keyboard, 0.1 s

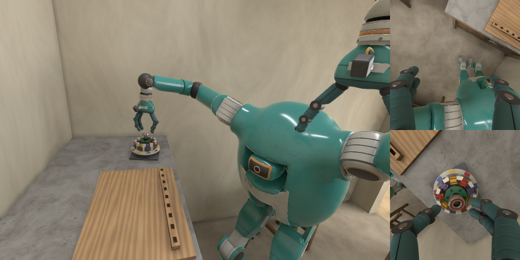R -218 344 912, 0 100 -1, -92 0 38, 52, tips 0 -35 145, 12 34 146, -12 34 146. L 269 106 307, 0 100 0, -60 0 80, 126, tips 0 75 145, 12 -74 147, -12 -74 147. Base. Camera 1286, 3 34 94, 100 -8 0

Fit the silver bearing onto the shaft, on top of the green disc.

R> x3 thumb 0 4 0 index 0 -4 0 middle 0 -4 0
